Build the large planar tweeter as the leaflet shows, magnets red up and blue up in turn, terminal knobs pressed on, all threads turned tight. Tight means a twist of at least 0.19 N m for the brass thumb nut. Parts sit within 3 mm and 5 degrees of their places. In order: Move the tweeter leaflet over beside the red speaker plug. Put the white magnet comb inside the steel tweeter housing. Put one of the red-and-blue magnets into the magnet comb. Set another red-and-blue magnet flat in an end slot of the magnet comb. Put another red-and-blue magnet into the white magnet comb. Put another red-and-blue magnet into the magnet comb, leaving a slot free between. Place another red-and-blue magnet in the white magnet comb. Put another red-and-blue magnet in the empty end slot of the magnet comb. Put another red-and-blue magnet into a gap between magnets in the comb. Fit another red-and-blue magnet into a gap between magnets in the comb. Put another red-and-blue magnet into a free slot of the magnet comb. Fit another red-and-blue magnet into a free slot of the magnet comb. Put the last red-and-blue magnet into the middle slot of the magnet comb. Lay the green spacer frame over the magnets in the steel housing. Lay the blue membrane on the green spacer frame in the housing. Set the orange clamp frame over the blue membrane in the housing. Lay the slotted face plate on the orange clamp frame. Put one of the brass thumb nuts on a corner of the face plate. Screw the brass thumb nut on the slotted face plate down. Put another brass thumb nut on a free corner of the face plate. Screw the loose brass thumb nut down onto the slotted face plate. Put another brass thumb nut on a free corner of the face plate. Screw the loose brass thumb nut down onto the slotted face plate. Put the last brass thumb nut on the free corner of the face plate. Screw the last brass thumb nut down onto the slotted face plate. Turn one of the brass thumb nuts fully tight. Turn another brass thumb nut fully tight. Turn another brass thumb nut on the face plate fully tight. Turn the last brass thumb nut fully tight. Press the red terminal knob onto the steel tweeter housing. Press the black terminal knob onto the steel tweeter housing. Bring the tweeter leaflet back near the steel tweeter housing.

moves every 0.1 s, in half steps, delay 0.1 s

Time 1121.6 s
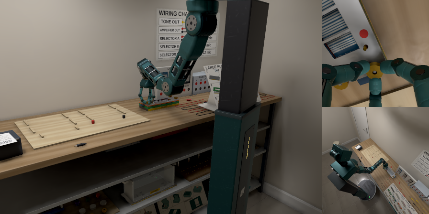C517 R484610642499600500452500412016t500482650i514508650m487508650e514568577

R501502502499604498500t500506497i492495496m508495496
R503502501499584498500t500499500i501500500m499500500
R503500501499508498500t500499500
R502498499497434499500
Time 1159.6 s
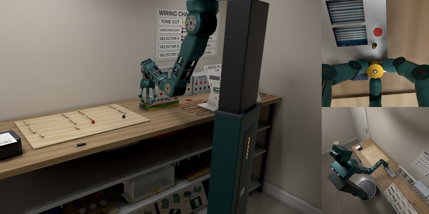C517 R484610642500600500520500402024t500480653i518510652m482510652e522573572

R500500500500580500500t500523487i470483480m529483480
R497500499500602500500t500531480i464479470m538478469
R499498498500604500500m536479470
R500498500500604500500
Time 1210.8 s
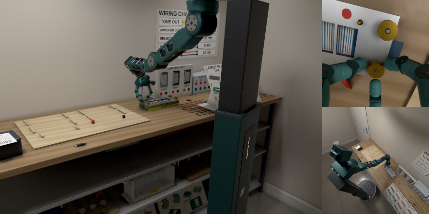C517 R475609655500600500406500466032t500476652i521512652m479512652e499543597

R552442535498464501500
R567442546500452500500
R575444553502448499500
R576448555499446498500
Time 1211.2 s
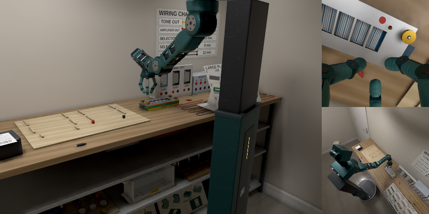C517 R487596663499600500419500442032t500476652i521512652m479512652e509549598

R576450555499444498500
R576450555502444499500
R576450555500444500500
R576450555500446500500
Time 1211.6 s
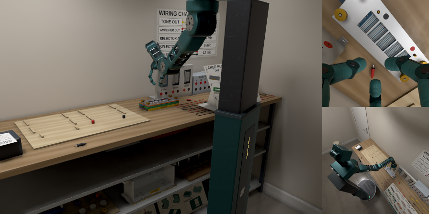C517 R503585675500600500449500414032t500476652i521512652m479512652e519549603

R573452554501448502500
R562460545503456501500
R547470534502466499500
R527482518500480500500
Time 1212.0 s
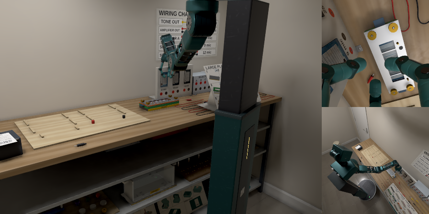C517 R518575686500600500483500401032t500476652i521512652m479512652e529544610

R509492506500492500500
hold
hold
R500500500
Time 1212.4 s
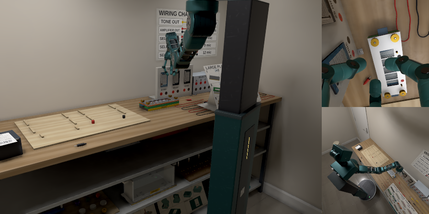C517 R520574687500600500490500401032t500476652i521512652m479512652e530543610

hold
hold
Re499506503
Re499512506
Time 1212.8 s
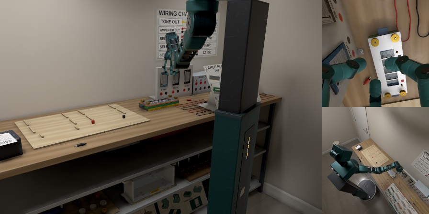C517 R520574687500600500489500401032t500476652i521512652m479512652e530543611

R498498501e498514508
R498496501e498512508
Re498516508
Re500518510
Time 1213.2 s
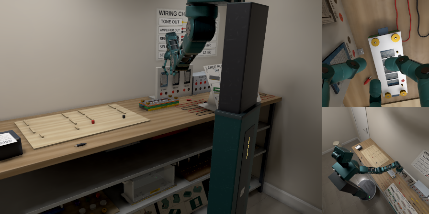C517 R520574688500600500489500401032t500476652i521512652m479512652e529547612

Re498518511
Re498518511
Re498518511
Re498518511
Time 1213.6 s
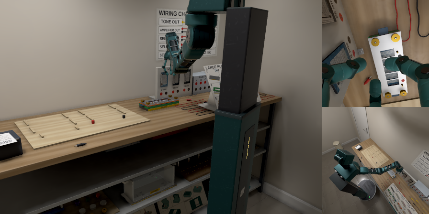C517 R520574687500600500489500401032t500476652i521512652m479512652e529551615

Re498516511
Re498516511
Re498516511
Re498516511
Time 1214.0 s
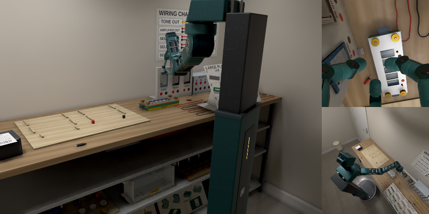C517 R520574687500600500489500401032t500476652i521512652m479512652e528555617

Re498514511
Re498514511
R500500500e498512508
Re499508506
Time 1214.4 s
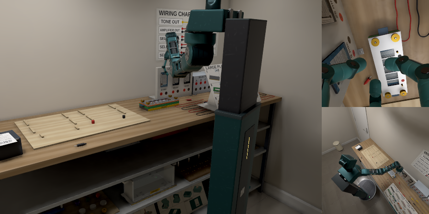C517 R520574687500600500489500401032t500476652i521512652m479512652e528558620

Re501506504
hold
Re499504503
R500502500
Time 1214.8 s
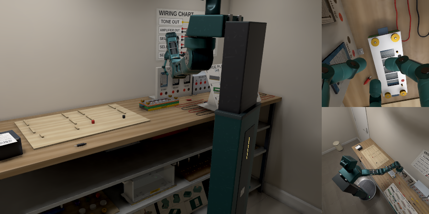C517 R520573688500600500489500401032t500476652i521512652m479512652e528558620

hold
R500500500
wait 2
R500522500
R500548500
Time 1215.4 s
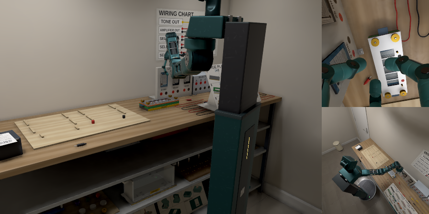C517 R520574688500600500489500401032t500476652i521512652m479512652e528560620

R499572498
R499586498
R500592500
R500588500
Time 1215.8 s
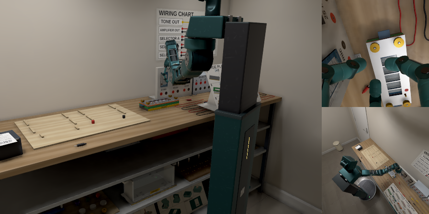C517 R520588687500600500489500401032t500476652i521512652m479512652e528568617

R500570500
R500548500
R500524500
hold
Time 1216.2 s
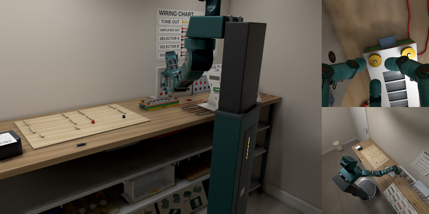C517 R520604687500600500489500401032t500476652i521512652m479512652e529577612

hold
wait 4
R498498501
hold
hold
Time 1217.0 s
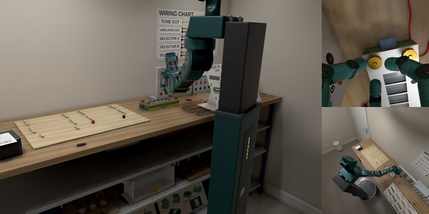C517 R520604688500600500489500401032t500476652i521512652m479512652e529577612

hold
R502514499
R502528499
R500532500
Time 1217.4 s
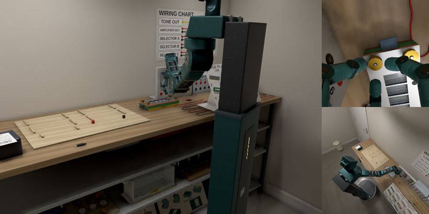C517 R520607687500600500489500401032t500476652i521512652m479512652e529578612

R500528500
R499516498
hold
hold
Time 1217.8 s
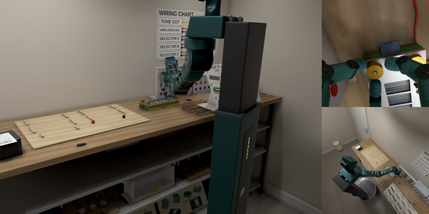C517 R520611687500600500489500401032t500476652i521512652m479512652e529580611

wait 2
Rt500503500i498499500m502499500
Rt500505500i496498500m504498500
R500500500t500505500
Rt500504500i496498500m504498500
Rt500504498i495497498m504498498
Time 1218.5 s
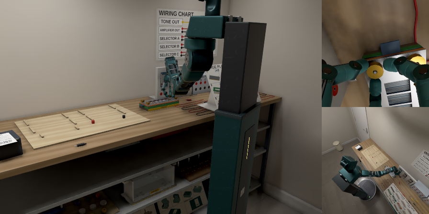C517 R520611688500600500489500401024t500481653i518510652m482510652e529580611

Rt500512494i486492492m514492492
R500500500500506500500t500516492i481489488m520489488
R502500499500536500500t500516492i481489488
R502498499500568500500t500518490i479488486m521488486
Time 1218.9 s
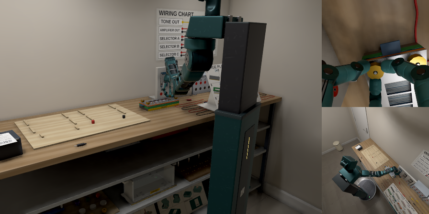C517 R520611688500600500484500401018t500483652i515509651m485509651e528579611

R500498500500582500500i478487486m522487486
R500498500500584500500t500514493i483490490m517490490
R501498497499586498500t500505498i494496497m506497497
R501498497499574498500t500499500i501500500m499500500
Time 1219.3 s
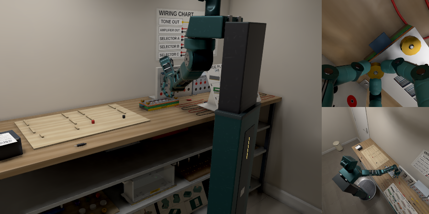C517 R520611688499600500430499428018t500483651i515509651m485509651e523571614

R499498498500510500500t500498500m499501500
R499498498500444500500t500498500i501501500m499501500
R502498499500414500500t500498500i502501500m498501500
R500500500500410500500i502501501m500500501
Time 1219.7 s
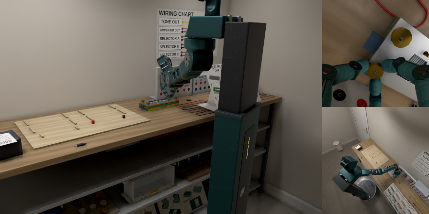C517 R520611687500600499435499424023t500480652i517510651m483510651e525574613

R500502500500410500500t500505498i495497498m505497498
R501500502501422502500t500518492i479488488m521488488
R503500501501484502500t500528484i467481475m532481475
R502498499500552500500t500529482i466480471m535480471
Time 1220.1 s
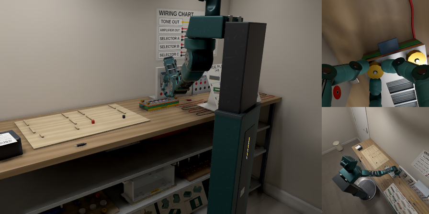C517 R520611688500600499487499401018t500483651i515509650m485509651e529579611

R502498499500586500500t500526484i468482475m532482475
R502498499500594500500t500519489i475486483m524486483
R501498497502594499500t500506497i491495495m509495495
R501498497501578497500t500499500i499500500m499500500
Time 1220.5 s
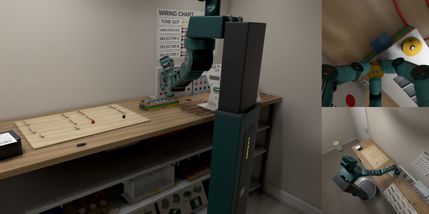C517 R520611688499600500432499427017t500483651i515509650m486508650e523571614

R502498499499516498500t500499500i501500500m499501500
R502498499499448498500t500499500i501501500m499501500
R502498499500414500500t500499500
R502500499500408500500
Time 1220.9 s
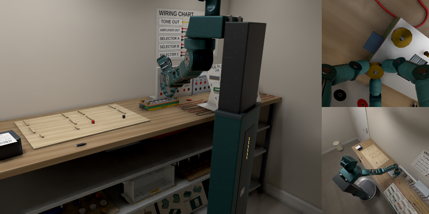C517 R520611687500600499435500424023t500480651i517510651m483510651e525574613

R500502500501408502500i500500499
R500502500501416502500t500497501i501500501m498501501
R500500500500448500500i499500502
R500500500500482500500m498501501
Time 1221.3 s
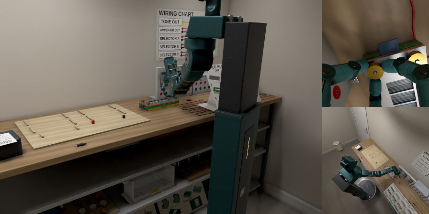C517 R520611688500600500492500400025t500478652i518510651m482510651e530580611

Ri497498501
Ri496497500
Rt500505498i492496496m507496497
Rt500518492i478487485m522487487
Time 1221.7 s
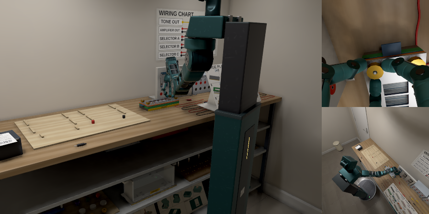C517 R520611687500600500496500400025t500477652i516509653m481511652e530580611

Rt500528484i466481472m533481475
Rt500528483i465480469m534480472
hold
Rm532481473
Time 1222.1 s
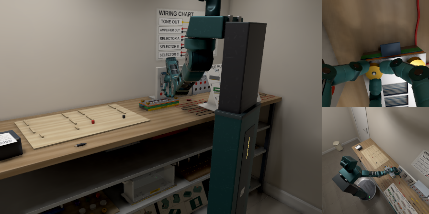C517 R520611687500600499496499400016t500482650i513507651m486508650e530580610

hold
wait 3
R499498503500528500500
R499498503500556500500
R499496503502568499500
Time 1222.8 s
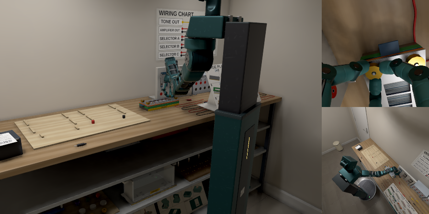C517 R520611687500600499476499403016t500482650i513507651m486508650e528579611

R499496503502570499500
R499496503500570500500
R499496503500570500500
R499496503502570499500
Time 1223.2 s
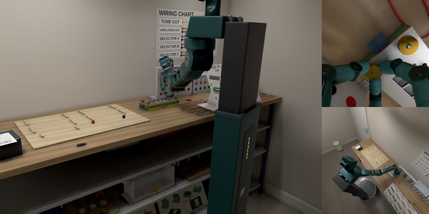C517 R520611687499600499436499423016t500482650i513507651m486508650e525575613

R499496503502564499500
R502496503501540497500
hold
R502496503500504500500
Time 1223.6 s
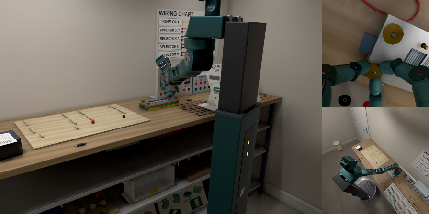C517 R520611687500600500413500451016t500482650i513507651m486508650e522566616

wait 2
Rt500522488i473484480m526485482
Rt500508496i490494494m510495495
Rt500499500i501500500m500500501
Rt500499500m499500500
Rt500498500i501500499m499501499
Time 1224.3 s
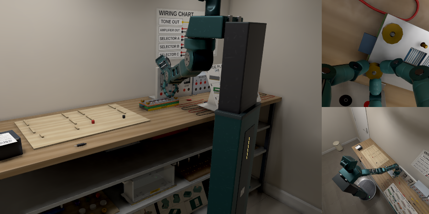C517 R520611687500600500412500452020t500480651i515509652m484509651e522565617

R503498501t500498500i501500499m499501499
Rt500494501i505503500m495503500
Rt500494501i509505500m493504501
Rt500495501i508505501m493504502
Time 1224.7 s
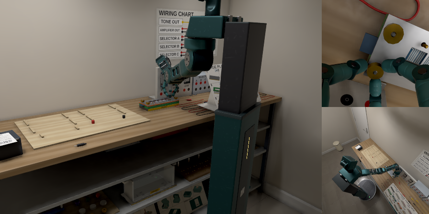C517 R520611688500600500412500452029t500476651i519511651m481511651e522565617

Ri505503501
R497500499500494500500t500501501i499499501m501500501
R497498499500462500500t500503500i496498499m504497499
R500498500500428500500t500514495i482490492m518490492
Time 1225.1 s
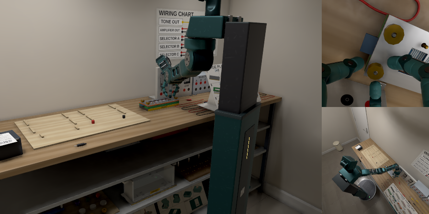C517 R520611688500600500415500448038t500473652i524514652m476514652e522568615

R502498499500412500500t500501500i499499500m501499500
R502500499501408502500t500509496i488493495m511493495
R502502499501408502500t500505498i493496497m506496497
R500502500500416500500t500509497i490494495m511494495
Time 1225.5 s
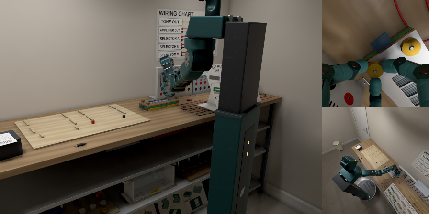C517 R520611687500600500465500406020t500481650i515509650m485509650e528578611

R501502502500448500500t500517492i479488487m521488487
Rt500526484i469482475m532482475
Ri468482474
Rt500518489i472484478m528484478
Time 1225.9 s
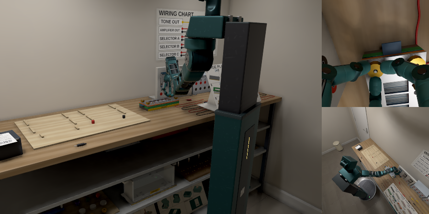C517 R520610687500600501496501400011t500488647i513508648m488507648e530580611

Rt500518488i471483476m528484476
Rt500519488m529483476
hold
R499502503500500500500
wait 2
